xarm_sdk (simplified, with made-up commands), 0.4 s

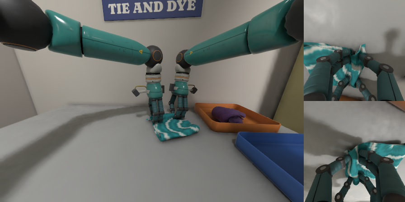R 616 -51 18, -12 12 -98, -92 -39 7, 20, tips 0 -19 145, 12 20 146, -12 17 147. L 578 36 18, 1 -4 -100, 91 40 -1, 20, tips 0 19 145, 12 -18 146, -12 -17 146. Base. Head 6 17. Camera 195 10 208, 95 10 -29, 10 -99 0
right.set_servo_cartesian([616.0, -50.5, 18.3, 176.1, 9.2, -67.5])
right.set_gripper_position(135)
right.move_thumb(0.0, -18.6, 145.0)
right.move_index(11.5, 19.7, 146.1)
right.move_middle(-11.5, 17.5, 146.7)
left.set_servo_cartesian([578.0, 36.3, 17.7, -179.4, 2.5, 113.9])
left.set_gripper_position(132)
left.move_thumb(0.0, 19.5, 145.1)
left.move_index(11.5, -17.6, 145.8)
left.move_middle(-11.5, -16.8, 146.2)
base.move(0.0, 0.0, 0.0)
head.move(5.8, 17.1)

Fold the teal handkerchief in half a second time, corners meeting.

right.set_servo_cartesian([614.8, -51.1, 17.3, 176.0, 9.2, -67.5])
right.set_gripper_position(400)
right.move_thumb(0.0, -44.6, 144.6)
right.move_index(11.5, 33.1, 147.0)
right.move_middle(-11.5, 32.2, 146.7)
left.set_servo_cartesian([576.8, 35.7, 16.4, -179.3, 2.5, 113.9])
left.set_gripper_position(443)
left.move_thumb(0.0, 43.9, 143.9)
left.move_index(11.5, -40.2, 145.5)
left.move_middle(-11.5, -40.4, 146.2)
base.move(-0.1, 0.0, 0.0)
